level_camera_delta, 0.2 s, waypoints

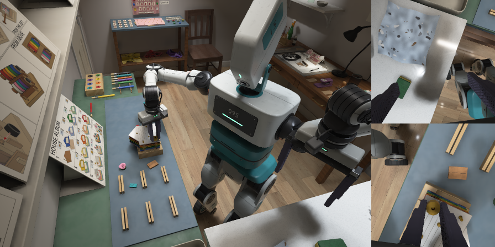R -129 792 808, 0 100 0, -83 0 -55, 24. L 325 509 355, 0 100 0, -68 0 73, 128. Base. Camera 912, 2 65 76, 100 -3 0

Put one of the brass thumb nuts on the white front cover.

R500501500500554500476 L500500500 B500500500
